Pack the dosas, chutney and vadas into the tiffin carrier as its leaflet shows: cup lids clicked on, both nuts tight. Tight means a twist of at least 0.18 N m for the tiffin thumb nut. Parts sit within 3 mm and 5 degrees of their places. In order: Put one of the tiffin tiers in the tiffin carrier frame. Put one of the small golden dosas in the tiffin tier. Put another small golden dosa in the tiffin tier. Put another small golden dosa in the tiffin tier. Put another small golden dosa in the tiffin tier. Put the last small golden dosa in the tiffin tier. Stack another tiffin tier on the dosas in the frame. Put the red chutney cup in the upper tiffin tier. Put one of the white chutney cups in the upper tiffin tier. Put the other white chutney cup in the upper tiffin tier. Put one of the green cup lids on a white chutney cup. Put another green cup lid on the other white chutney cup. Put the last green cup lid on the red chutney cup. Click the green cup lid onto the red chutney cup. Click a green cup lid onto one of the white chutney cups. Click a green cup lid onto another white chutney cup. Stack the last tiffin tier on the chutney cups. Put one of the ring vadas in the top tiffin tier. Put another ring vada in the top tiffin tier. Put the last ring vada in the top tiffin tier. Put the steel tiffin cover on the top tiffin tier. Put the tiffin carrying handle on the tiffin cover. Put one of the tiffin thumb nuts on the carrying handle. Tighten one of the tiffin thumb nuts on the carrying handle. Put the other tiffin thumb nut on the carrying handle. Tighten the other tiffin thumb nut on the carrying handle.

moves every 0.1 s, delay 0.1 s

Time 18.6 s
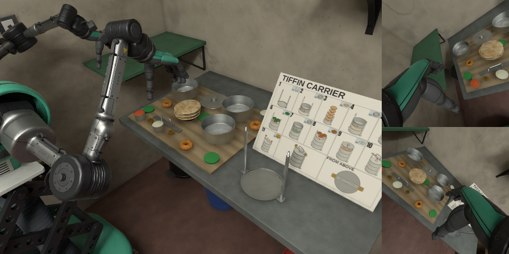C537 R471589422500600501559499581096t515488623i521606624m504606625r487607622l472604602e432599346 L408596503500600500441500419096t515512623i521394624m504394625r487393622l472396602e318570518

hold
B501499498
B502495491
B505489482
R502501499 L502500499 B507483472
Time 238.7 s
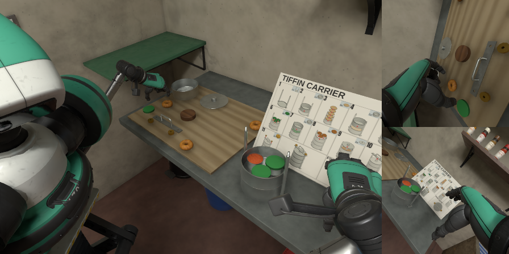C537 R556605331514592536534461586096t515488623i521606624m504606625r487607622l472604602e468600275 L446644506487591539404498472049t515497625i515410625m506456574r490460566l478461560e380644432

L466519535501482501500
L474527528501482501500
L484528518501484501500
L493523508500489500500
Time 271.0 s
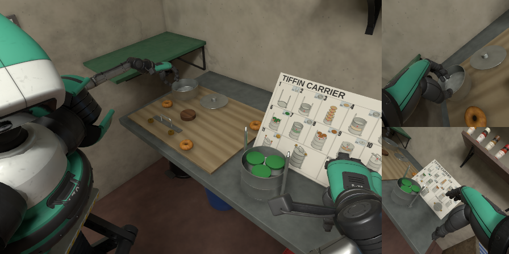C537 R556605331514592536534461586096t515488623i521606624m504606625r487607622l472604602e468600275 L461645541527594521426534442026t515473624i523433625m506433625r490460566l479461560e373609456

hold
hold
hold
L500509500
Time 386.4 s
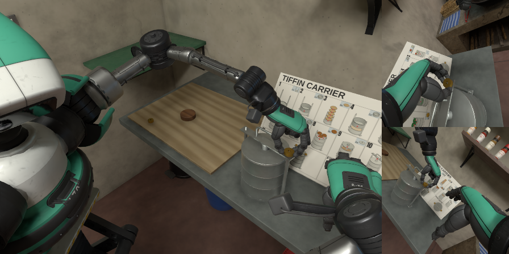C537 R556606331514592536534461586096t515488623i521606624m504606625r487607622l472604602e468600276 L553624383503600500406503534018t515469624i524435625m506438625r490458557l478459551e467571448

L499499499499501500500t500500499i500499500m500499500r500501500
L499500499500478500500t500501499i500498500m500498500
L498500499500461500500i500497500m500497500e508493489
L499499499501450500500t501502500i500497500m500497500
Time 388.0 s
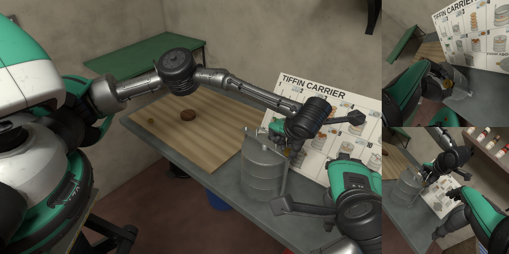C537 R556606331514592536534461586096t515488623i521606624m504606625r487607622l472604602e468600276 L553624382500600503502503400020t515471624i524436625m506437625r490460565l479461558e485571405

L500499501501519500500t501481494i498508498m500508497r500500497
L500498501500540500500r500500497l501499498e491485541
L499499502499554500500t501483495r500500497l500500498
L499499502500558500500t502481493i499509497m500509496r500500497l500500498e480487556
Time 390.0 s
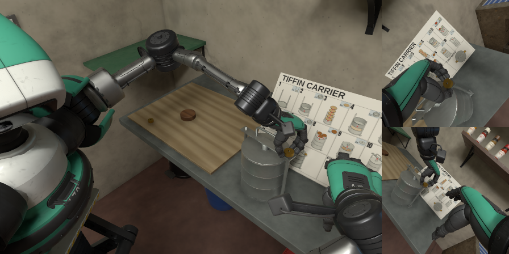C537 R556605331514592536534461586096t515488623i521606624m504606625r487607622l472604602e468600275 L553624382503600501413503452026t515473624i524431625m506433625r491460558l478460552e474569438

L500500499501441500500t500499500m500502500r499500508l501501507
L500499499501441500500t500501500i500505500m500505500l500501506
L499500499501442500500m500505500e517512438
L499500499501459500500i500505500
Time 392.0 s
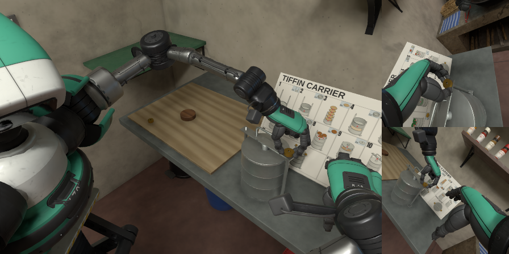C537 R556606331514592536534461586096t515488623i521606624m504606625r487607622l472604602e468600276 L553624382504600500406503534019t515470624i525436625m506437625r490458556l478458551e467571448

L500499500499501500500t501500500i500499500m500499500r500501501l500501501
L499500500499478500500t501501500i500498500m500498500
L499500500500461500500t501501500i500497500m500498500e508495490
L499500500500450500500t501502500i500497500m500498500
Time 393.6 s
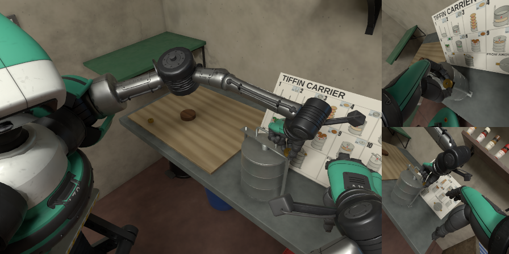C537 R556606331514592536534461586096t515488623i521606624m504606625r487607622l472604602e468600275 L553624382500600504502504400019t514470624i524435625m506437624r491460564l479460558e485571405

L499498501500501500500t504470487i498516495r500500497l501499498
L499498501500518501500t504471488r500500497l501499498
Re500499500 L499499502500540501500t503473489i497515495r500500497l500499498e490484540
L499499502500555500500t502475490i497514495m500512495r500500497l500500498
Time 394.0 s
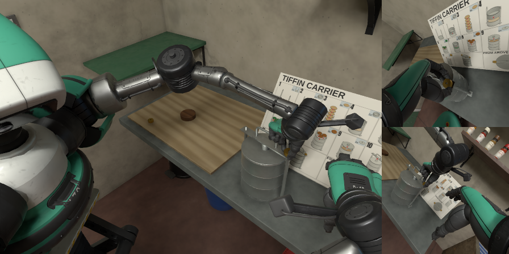C537 R556606331514592536534461586096t515488623i521606624m504606625r487607622l472604602e468600275 L553624381500600504485504401017t515469623i525436625m506437624r491460561l479460555e485570407

L499499502500558500500t502478492i497512496m500510496l500500498
L499499502500558501500t501479493i497511497m500509497r499499498l500500498e477495556
L500499502500559501500t500481493i498510497m500508497r499499498l500499498
L500500502499559501500t500482494m500507497
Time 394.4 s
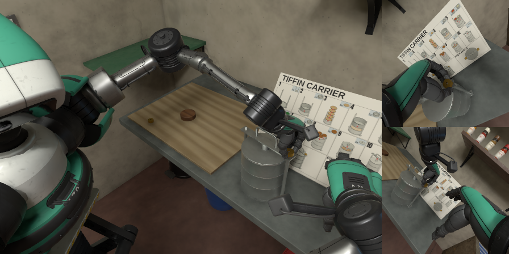C537 R556606331514592536534461586096t515488623i521606624m504606625r487607622l472604602e468600275 L553624382503600503418504443018t516469624i524435625m506438624r490460558l479459552e478565429

L500500501499558500500t499483494i499510497r500499499l500499499e475514544
L500500501499555500500i498510497
L500500500499551500500r500498499
L501499500499541500500t499490497i499506498m500505498r500499500e491510513
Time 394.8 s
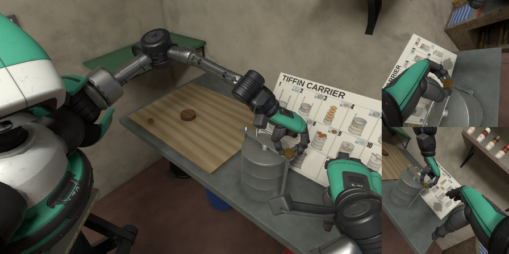C537 R556605331514592536534461586096t515488623i521606624m504606625r487607622l472604602e468600275 L553624382503600500402503518018t516469623i524435625m506437625r490459557l478458551e468570446

L500500500499523499500t500498500i500501500m500501500r500501500
L500501500499501500500t500501500i500499500m500499500
L499501500500477500500t500501500i500498500m500498500
L499501500500460500500t500501500i500498500m500498500
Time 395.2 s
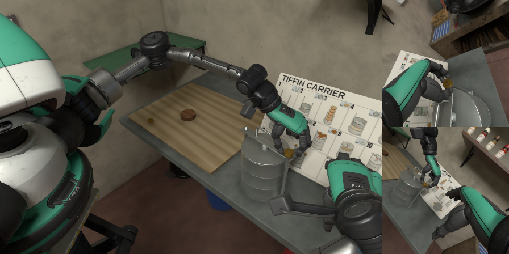C537 R556605331514592536534461586096t515488623i521606624m504606625r487607622l472604602e468600275 L553624382503600499408503539021t516471624i524434625m505436625r490459557l478458551e466572449

L499500499500452500500t500502500i500498500m500498500
L500500499500449500500t501502500e518484470
L501499499501447499500
L501498499501447499500t500501500m500499500r500500501l500501501
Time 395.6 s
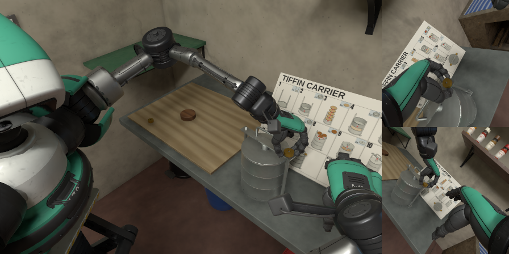C537 R556605331514592536534461586096t515488623i521606624m504606625r487607622l472604602e468600275 L553624382503600500403503474026t516473624i524431625m505433625r490459557l478458551e471568442

L500499499501447499500t499502500i500501500r500502503l500500503e523495452
L500500499501447499500t499498500i499503500m501502500r500501509l501503508
L500499499501447500500t499496500i499505500m501504500r500500508
L500499498501452500500i500505500e516507451
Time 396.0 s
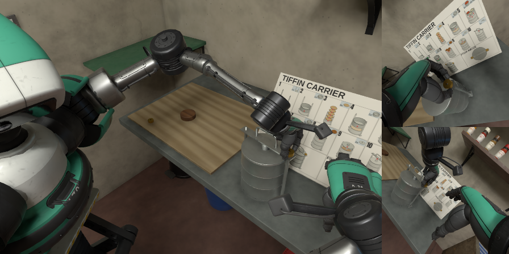C537 R556606331514592536534461586096t515488623i521606624m504606625r487607622l472604602e468600275 L553624382502600503446504416025t515473624i524433625m506434625r490461563l479460557e480565424

L500499498501470500500t501502500i500505500m500504500
Lt502492498i499504499m500503499
L499500500500498500500t503477492i498511496m499510495r500499498l500499498
Lt504464485i497517493m499516492r500500497
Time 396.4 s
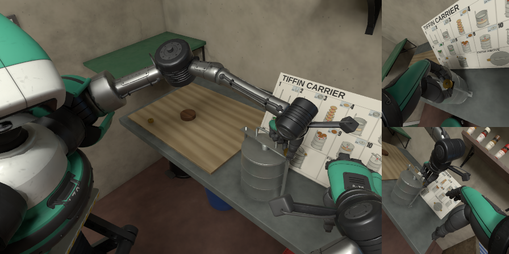C537 R556606331514592536534461586096t515488623i521606624m504606625r487607622l472604602e468600275 L553624382501600504479504402020t515471624i524436626m506436625r490460566l479461559e484568411

Lt503472490i498514495m499512495l501500497
L499499501500503500500t503470487i498516494m500514494r500500497l501500498
L499499501500516500500t503472489i498515495m500513495r500500497l501499498
L499499502500530500500t502478492i498512496m500510496r500500497l500500498
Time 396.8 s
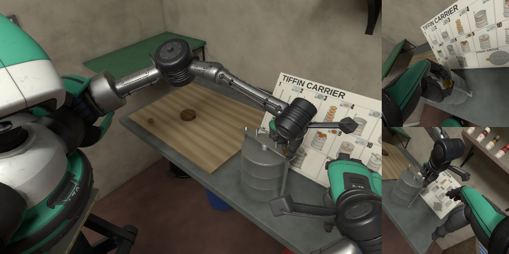C537 R556606331514592536534461586096t515488623i521606624m504606625r487607622l472604602e468600275 L553624382501600504476504403017t515469624i525437625m506437624r490460562l479461556e484568412

L499500502500537500500t502479493i497511496r500500497l500500498
L499500502500538500500m500509496l500500498e486494537
L499500501500538501500t500477492i498512496m500509496r500499497l500499498
L500500501500534501500t499475490i498514495m500510495l500499498
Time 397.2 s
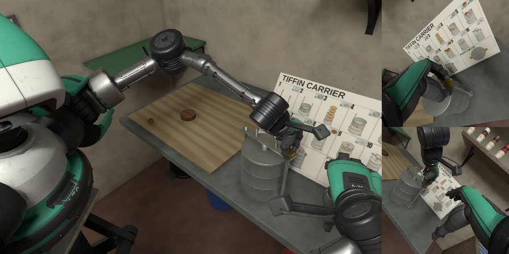C537 R556606331514592536534461586096t515488623i521606624m504606625r487607622l472604602e468600275 L553624382503600503432504427018t518470624i523436625m506438624r491460559l479460553e479565425

L500500501500522500500t498474490i498515495
L500500500t497474489r499499499l500499499
Lt496473488i498516494m500511495
Lt496472488r499499499
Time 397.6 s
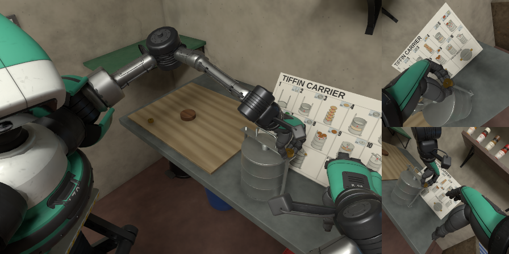C537 R556605331514592536534461586096t515488623i521606624m504606625r487607622l472604602e468600275 L553624382503600502415504447018t519469624i524435625m506438624r490459557l478459551e476566433

Lr500498499
Lt496471488i497517494
L500499500500507500500i497516494
L500500500500516500500t495472488
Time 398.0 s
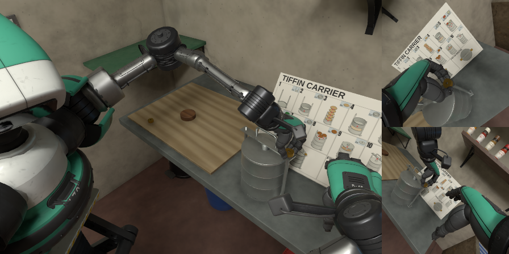C537 R556605331514592536534461586096t515488623i521606624m504606625r487607622l472604602e468600275 L553624382503600502415504447018t518469624i524436625m506438624r490457556l478458551e476566433

L500500500500523500500e489501519
L500500501500525500500
L500499500500519500500
Lt494473489m500510496
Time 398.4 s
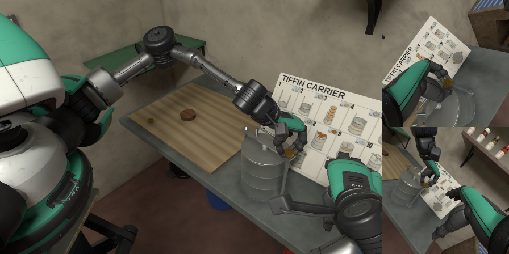C537 R556605331514592536533461586096t515488623i521606624m504606625r487607622l472604602e468599275 L553624382504600502403504475018t518469624i523435625m506438624r490457556l478458551e472566440

hold
hold
L500499499500503500500t503476491i498516495m500508497
L500499499500515500500
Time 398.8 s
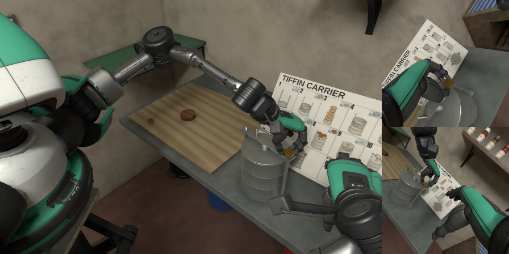C537 R556606331514592536534461586096t515488623i521606624m504606625r487607622l472604602e468600276 L553624383504600501402504479016t511468623i523435625m506440624r490457556l478458551e471567441

L500499499499526500500
L500499499499521500500t502477491i498516495m500506497
L500500498500510500500t503477492i498519494m499507498
Lt506485495i498516495m500501500
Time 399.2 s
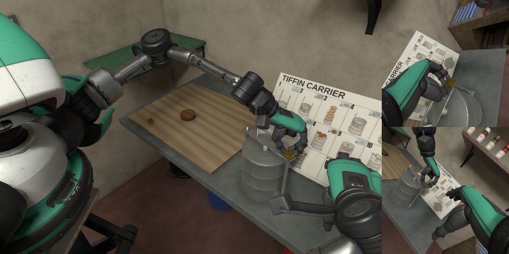C537 R556605331514592536534461586096t515488623i521606624m504606625r487607622l472604602e468600275 L553624383504600500400504504009t509464622i524435625m506444622r490457556l478458551e468570446

Lt507484495i498515496m500501501
Lt507486496i498513496m500498501
Lt507488497i498512497m500498501
Lt505492498i498508498
Lt501497499i499503499m500501500
Lt499500500i500499500m500501500
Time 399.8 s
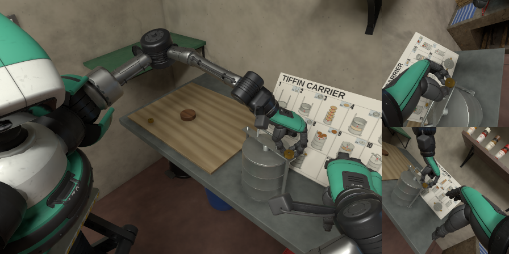C537 R556605331514592536534461586096t515488623i521606624m504606625r487607622l472604602e468600275 L553624383504600501400504505012t509466623i524435626m506444624r490457556l478458551e468570446

Lt500501500m500500499
Lt500501500i500498500m500498500
L499500499500499500500t501502500i500498500m500497500
Lt502507500i500494499m500490501r500501502l500501501
Lt505509501i500496500m501487502r500502504
Lt505507501i499499500m501487502r500503505l500502505
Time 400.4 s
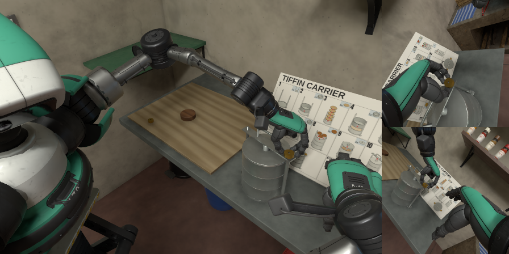C537 R556605331514592536534461586096t515488623i521606624m504606625r487607622l472604602e468600275 L553624382504600500400504505023t510471623i525430625m506437624r490458557l478459552e468570446

Lt504502501i499502500m500496501r500501506
L500500499500496500500t502500501
L499500496500491500500m500502500r500500504l501500502
L499500495500483500500l501500502e507491487
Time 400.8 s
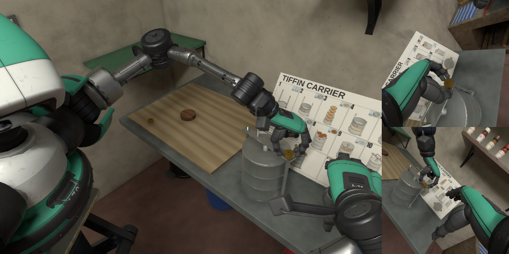C537 R556605331514592536534461586096t515488623i521606624m504606625r487607622l472604602e468600275 L553624382504600501400504501030t514475624i524431626m506430625r490459563l478461556e469570446

L499499497500476500500
L500499499500468500500r500500501l500500502
L500499500500462500500t501498500i500502500m500501500
L500499499500459500500t501495500i500505500m500505500e517493465
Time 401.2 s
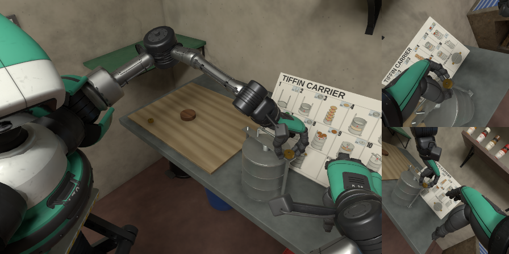C537 R556605331514592536534461586096t515488623i521606624m504606625r487607622l472604602e468600275 L553624381504600501406504465029t515475624i524431626m507431625r490460566l479461559e472567439

L499500499501458500500t500495500i500505500
L499500499501469500500t500495500i500506500m500505500
Lt501498500i500502500m500501500
L500500500500497500500t503483495i499509497m499508497r500500498l500500499
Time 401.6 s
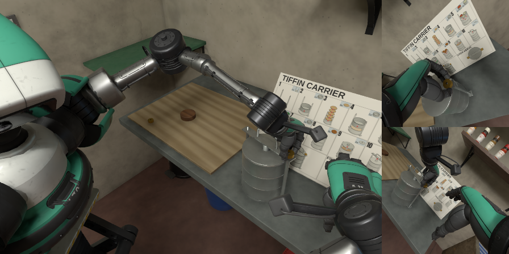C537 R556606331514592536534461586096t515488623i521606624m504606625r487607622l472604602e468600275 L553624381503600503434504425022t514471625i524435626m507435626r490460566l479461559e479565426

Lt505470487i497515494m499514493r500500497l501500497
Lt505469487i497515494
L500499500500507500500t504479492i498511496m500509496r500500497l501499497
L500499501500516500500t505478492i498512496r500500497
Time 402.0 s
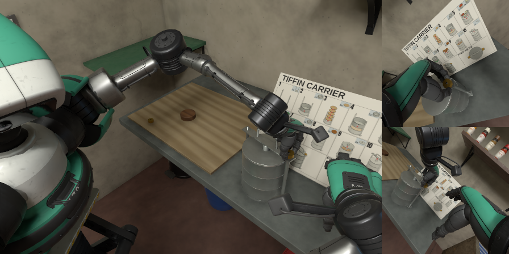C537 R556605331514592536534461586096t515488623i521606624m504606625r487607622l472604602e468600275 L553624381503600503434504425018t513469624i523436625m506437624r490460563l479461557e479565425

L500499501500523500500t505480494i499511497m500508497l500500498e491497519
L500499500500524500500t503479493r500500497l500500498
L500499500500518500500i499512496l500500498
Lt499476491i498515495m499507497r500499497l500499498
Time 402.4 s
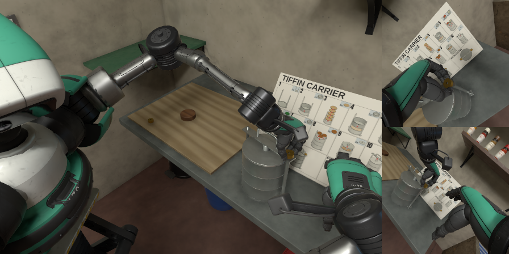C537 R556605331514592536533461586096t515488623i521606624m504606625r487607622l472604602e468600275 L552624381503600502415504448018t518469624i524435626m506438624r490460560l479460554e476565432

Lt498474490i497516495m499508497l500499498
Lt498473489i497516494m500508496
Lt498476490i498515495
Lt499489497i500507499m500504499
Lt501500500i501500500m499500500l500500501
Lt500501500i500499500m500499500
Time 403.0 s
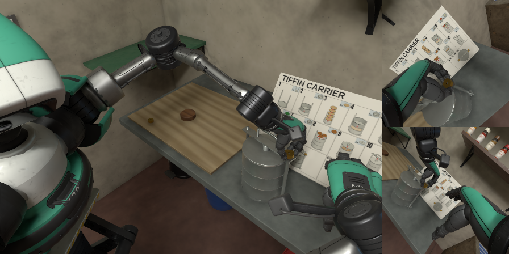C537 R556605331514592536534461586096t515488623i521606624m504606625r487607622l472604602e468600275 L553624381503600502413504451018t518470624i525435626m505438624r490459557l479459552e475565434

Lt500501500i499498500m500498500
Lt500502500i499498500m500498500
Lt500503500i500496500m500496500
Lt498506500i500496500m501493500r500500503l500500502
Lt497504500r500501504l500500503
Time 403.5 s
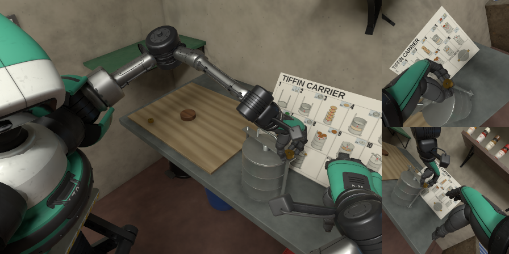C537 R556605331514592536534461586096t515488623i521606624m504606625r487607622l472604602e468600275 L553624381503600502413504451027t519474624i524431626m505434624r490459557l478459552e475565434

Ll501502505
L500494500m500499501r500501505
L500486500l500500502
L499474500t499500500r499499503l500500502
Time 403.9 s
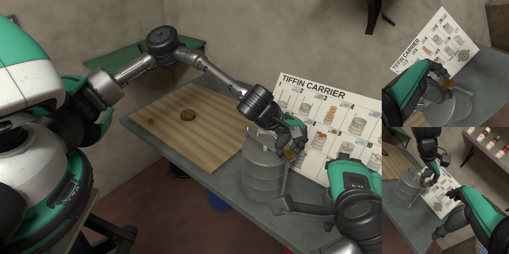C537 R556606331514592536534461586096t515488623i521606624m504606625r487607622l472604602e468600275 L553623381503600502413504451033t516477624i524429626m506429625r491460563l479461558e475565434

L499466501t499501500m500499500r500500502
L491469513500498500500t499504500i500497500m500496500r500500501
L481481530500496500500r500500501e481493525
L473492542500495500500
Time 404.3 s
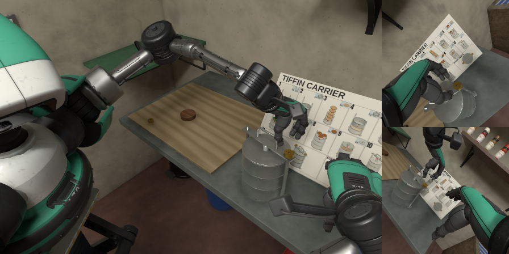C537 R556606331514592536534461586096t515488623i521606624m504606625r487607622l472604602e468600275 L550611384503600502414504450037t515479624i524427626m506427625r490460566l479461559e473562435

L470497547500494500500t500501500
L469499547500494501500
L469500547500494501500
L469500546500494501500
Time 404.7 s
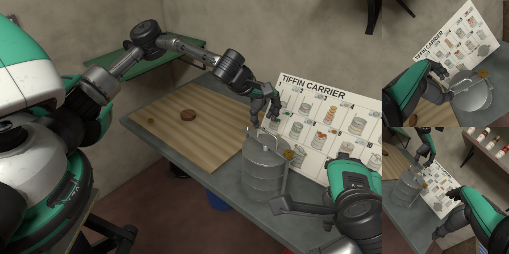C537 R556605331514592536534461586096t515488623i521606624m504606625r487607622l472604602e468600275 L538610403504600502418504443041t515481624i524426626m506425626r490460566l479461559e461564451

L469501547501494501500
L469502547501494501500
L469505547500494501500
L470509546500494500500
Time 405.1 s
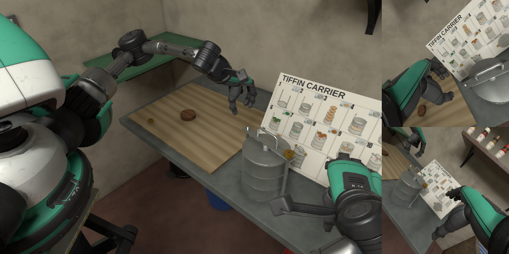C537 R556605331514592536534461586096t515488623i521606624m504606625r487607622l472604602e468600275 L526610422503600502423504437041t515481624i524426626m506425626r490460566l479461559e447573464

L471512546501494500500
L471516545501493501500
L471519544500493501500
L472521543500494500500e457539504
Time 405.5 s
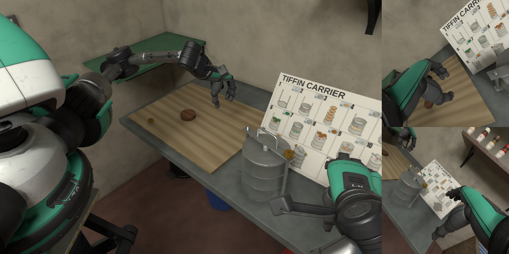C537 R556605331514592536534461586096t515488623i521606624m504606625r487607622l472604602e468600275 L513616440503600502429504430041t515481624i524426626m506425626r490460566l479461559e430588471

L472522543501494500500e458540499
L472522542501494501500e459537495
L472521542500494501500e458531492
L471521542500494500500e457526489
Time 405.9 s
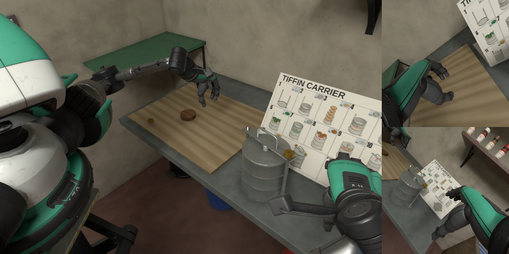C537 R556605331514592536534461586096t515488623i521606624m504606625r487607622l472604602e468600275 L502625458503600503435504424041t515481624i524426626m506425626r490460566l479461559e412604471

L470522542500494500500e458524486
L469521540501494500500e459520484
L468521539501495500500e462516482
L466520538501495500500e463514480
